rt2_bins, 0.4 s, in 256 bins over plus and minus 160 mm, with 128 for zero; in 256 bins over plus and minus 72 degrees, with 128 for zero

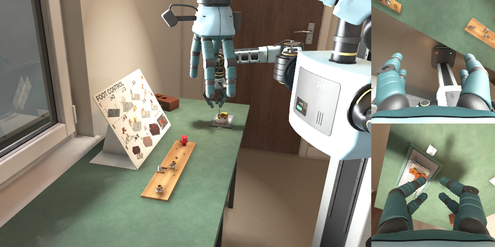R 209 -623 106, 1 -8 -100, 99 14 -1, 24, tips 19 -21 131, 19 20 131, -19 19 131, -19 -20 131. L 468 186 452, 0 0 -100, 0 -100 0, 112, tips 19 66 131, 19 -66 131, -19 -66 131, -19 66 131. Base. Camera 636 766 617, -19 -90 -39, -98 20 2

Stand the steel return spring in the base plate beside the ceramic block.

0 175 182 124 122 126 172 209 128 128 129 128 128 128 128 128 128 128 129 128 128 128 128 128 128 128 0 128 128 128 128 128 128 128 128 128 128 128 128 128 128 128
